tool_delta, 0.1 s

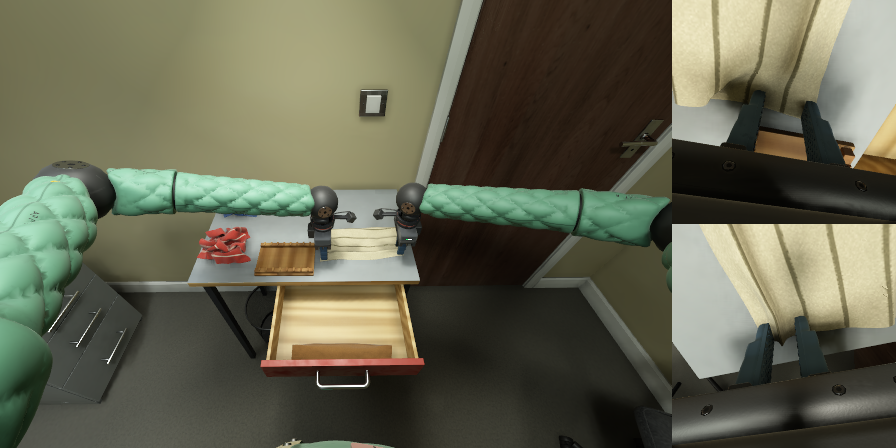R 206 700 561, 0 100 0, 0 0 100, 22. L -38 702 549, 0 100 0, 0 0 -100, 36. Base. Head 0 46. Camera 1517, 0 72 69, 100 0 0

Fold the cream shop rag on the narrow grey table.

R500500492500500500507 L500500492500500500501 B500500500
